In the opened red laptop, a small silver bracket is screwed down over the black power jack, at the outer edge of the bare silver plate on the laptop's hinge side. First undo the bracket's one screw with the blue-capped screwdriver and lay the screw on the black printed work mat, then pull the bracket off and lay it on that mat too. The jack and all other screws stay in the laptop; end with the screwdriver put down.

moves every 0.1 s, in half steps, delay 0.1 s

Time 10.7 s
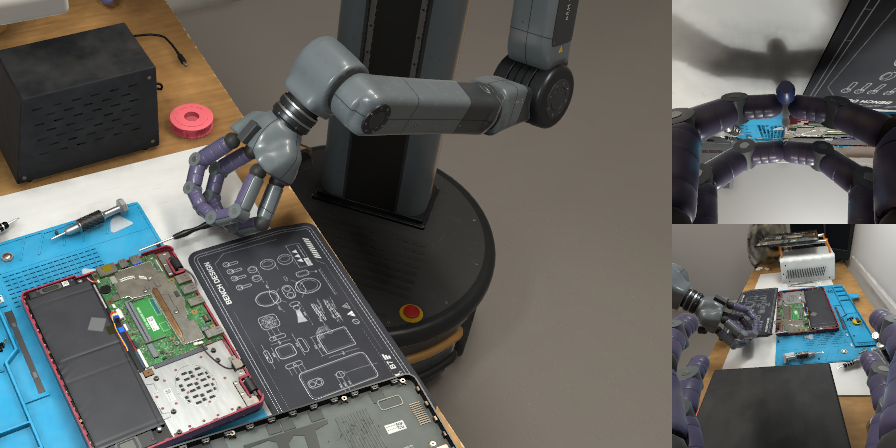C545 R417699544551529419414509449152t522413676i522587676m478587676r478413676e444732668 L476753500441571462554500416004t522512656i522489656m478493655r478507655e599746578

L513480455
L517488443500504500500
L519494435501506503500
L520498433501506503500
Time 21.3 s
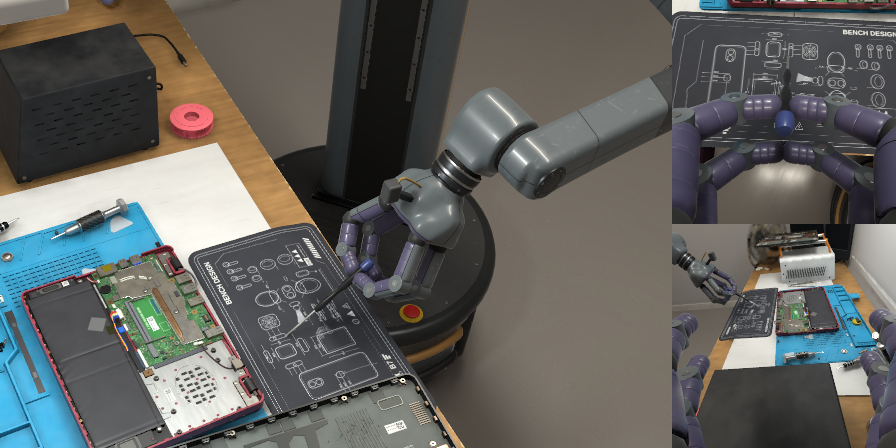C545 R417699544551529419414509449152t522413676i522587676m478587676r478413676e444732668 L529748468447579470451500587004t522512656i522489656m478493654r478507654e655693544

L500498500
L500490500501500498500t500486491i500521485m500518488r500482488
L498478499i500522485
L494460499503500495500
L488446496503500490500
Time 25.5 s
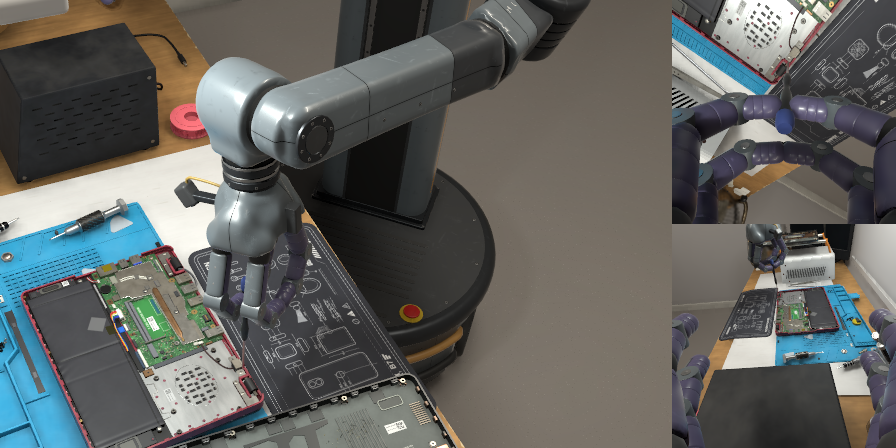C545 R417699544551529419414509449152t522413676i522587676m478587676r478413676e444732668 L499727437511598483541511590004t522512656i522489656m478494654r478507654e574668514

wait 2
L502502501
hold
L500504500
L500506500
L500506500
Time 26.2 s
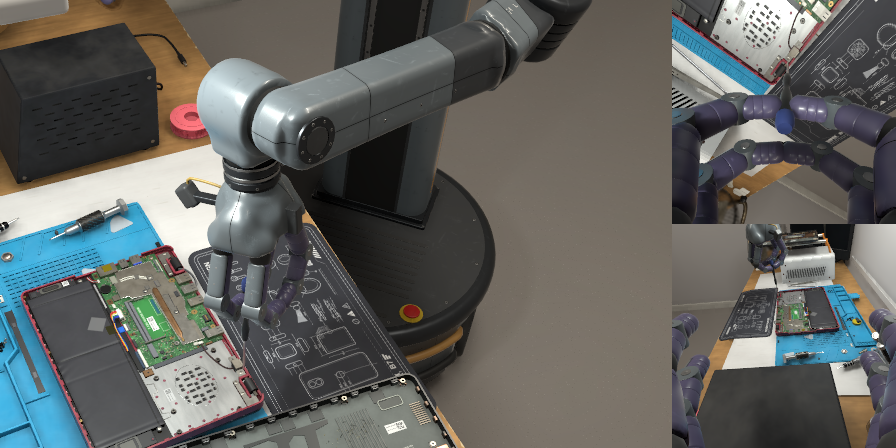C545 R417699544551529419414509449152t522413676i522587676m478587676r478413676e444732668 L499727438511598483541511590004t522512656i522489656m478494654r478507654e575668514

L500504500
L502504501
L502506501
L500506500
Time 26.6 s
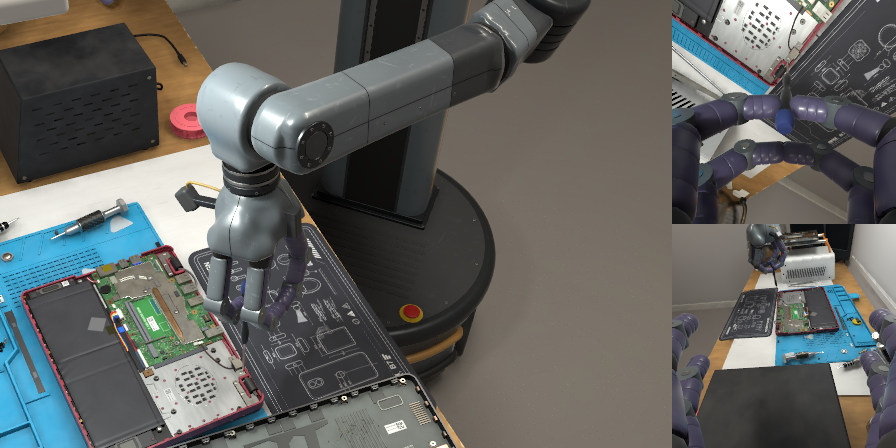C545 R417699544551529419414509449152t522413676i522587676m478587676r478413676e444732668 L499729438511598483541511590004t522512656i522489656m478494654r478507654e575668514

L500506500
L500506500
L500500500
L501500498
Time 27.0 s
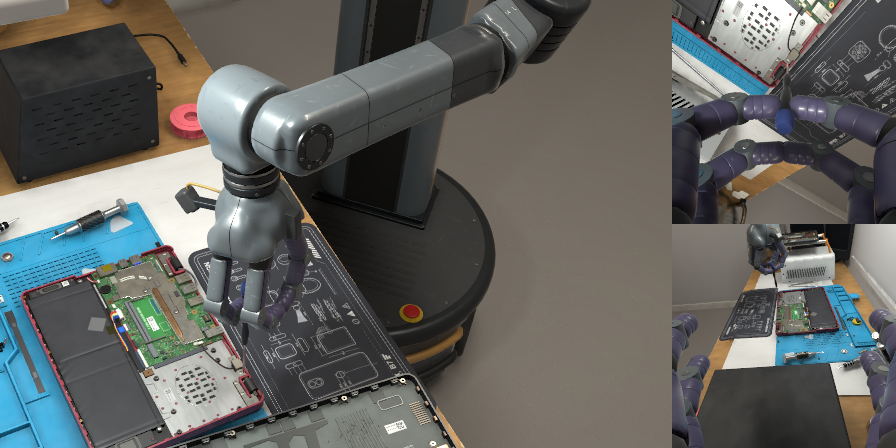C545 R417699544551529419414509449152t522413676i522587676m478587676r478413676e444732668 L499729438511598483541511590004t522512656i522489656m478494654r478507654e575669514

hold
hold
hold
hold
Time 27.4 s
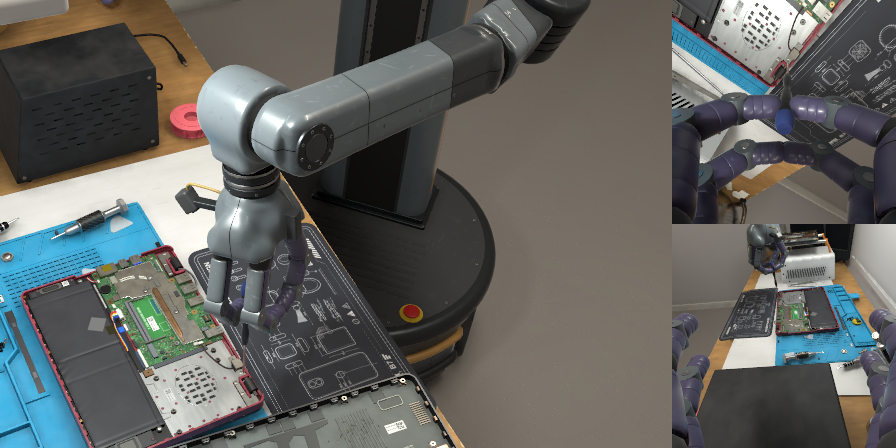C545 R417699544551529419414509449152t522413676i522587676m478587676r478413676e444732668 L499729438511598484541511591004t522512656i522489656m478494654r478507654e575669514

hold
L500502500501502498500
L499504502501496498500
L501506507501456503500
L503506515499414506500
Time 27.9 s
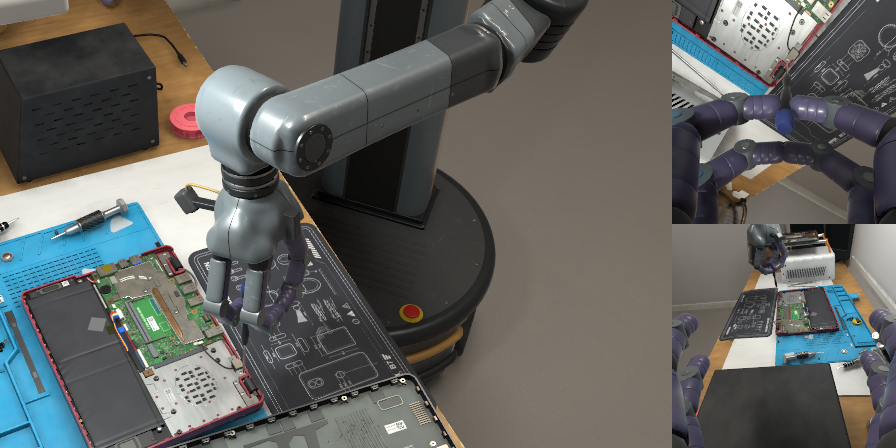C545 R417699544551529419414509449152t522413676i522587676m478587676r478413676e444732668 L498729438511598484540510591004t522512656i522489656m478494654r478507654e574668515

L502506517499396506500
L500506518502394505500
L495506518502396508500
L492504516501398507500
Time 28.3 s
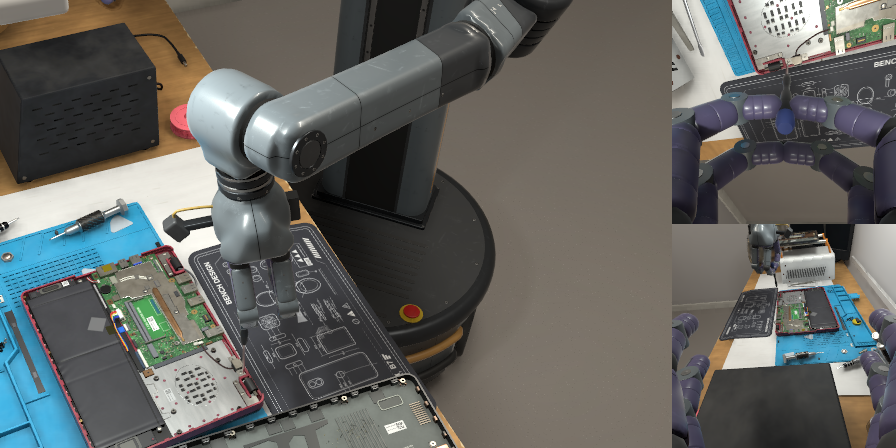C545 R417699544551529419414509449152t522413676i522587676m478587676r478413676e444732668 L499729442514599494469510595004t522512656i522489656m478494654r478507654e569668516

L489504512502398505500
L485504510502398505500
L484504509501398507500
L484504505501400507500
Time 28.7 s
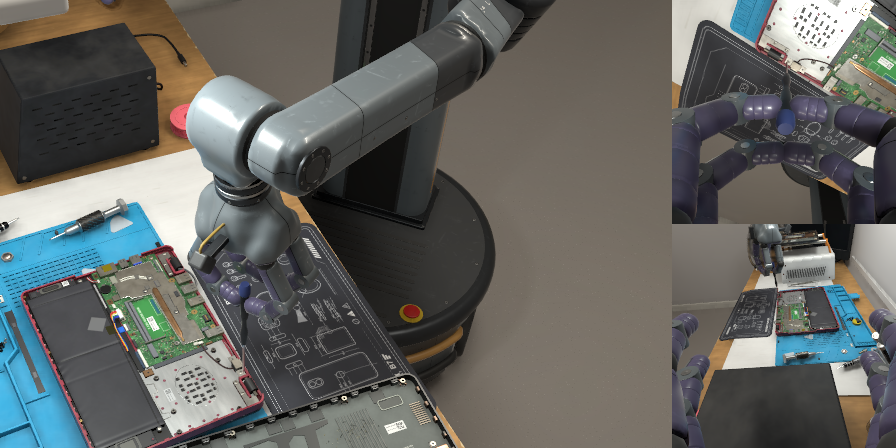C545 R417699544551529419414509449152t522413676i522587676m478587676r478413676e444732668 L496730445509599504411507545004t522512656i522489656m478494654r478507654e564667517

L484504501502402508500
L483504498502404508500
L485504494501406507500
L487504491501406507500e520524497
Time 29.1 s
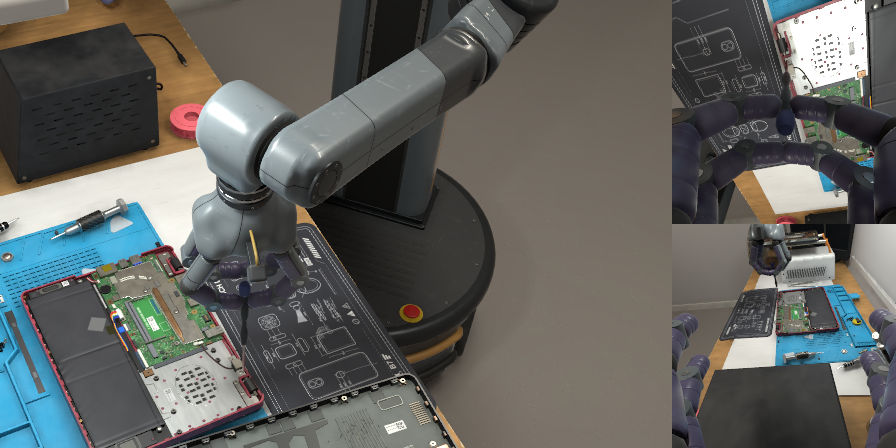C545 R417699544551529419414509449152t522413676i522587676m478587676r478413676e444732668 L492730446499600508404501471004t522512656i522489656m478494654r478507654e565669517

L488504489501406507500
L489502487501408507500
L492502485501408507500
L496502482500406509500
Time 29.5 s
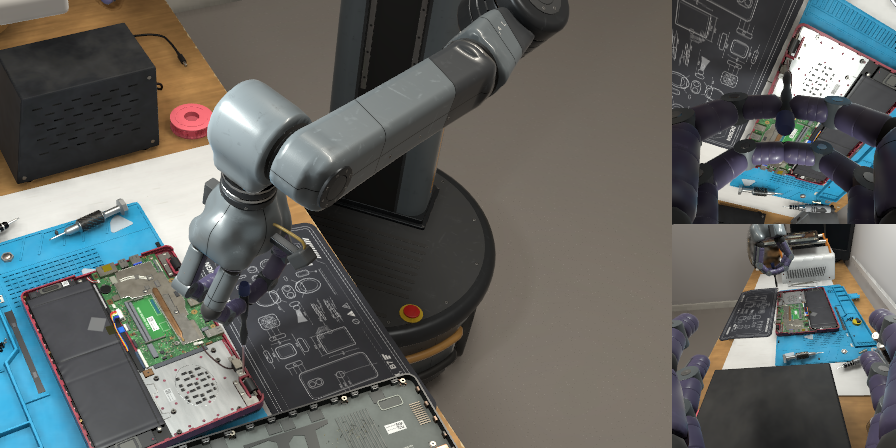C545 R417699544551529419414509449152t522413676i522587676m478587676r478413676e444732668 L488730444490599504447498416004t522512656i522489656m478494654r478507654e569673516

L498502483500406509500
L502502483501406507500e520526501
L504502484502408508500
L507502483500408509500
